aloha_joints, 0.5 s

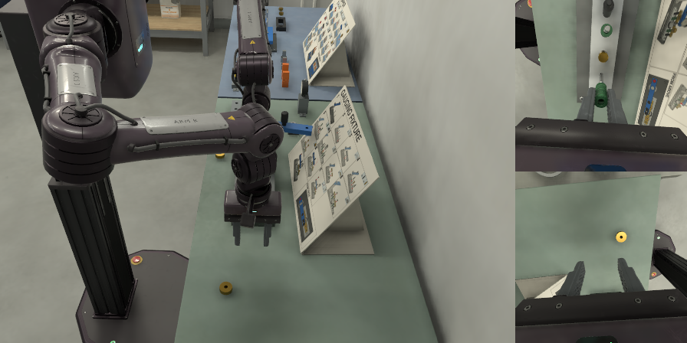R joints 88 75 -101 108 -78 -5 33, 411 -369 1043, 0 0 -100, -100 0 0, 50. L joints 93 -3 -115 86 -65 4 89, 411 -71 1002, 0 0 -100, 100 -1 0, 17. Torso joints 899. Base. Camera 416 -1001 1754, 0 77 -64, 100 2 3
[1.621, -0.061, -2.012, 1.498, -1.131, 0.076, 1.560, 0.15, 1.531, 1.305, -1.764, 1.885, -1.354, -0.086, 0.571, 0.45, 0.899, 0.000, 0.000, 0.000]

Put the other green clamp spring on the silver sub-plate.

[1.534, -0.091, -2.069, 1.416, -1.076, 0.032, 1.520, 0.00, 1.531, 1.305, -1.764, 1.885, -1.354, -0.086, 0.571, 0.45, 0.899, 0.000, 0.000, 0.000]
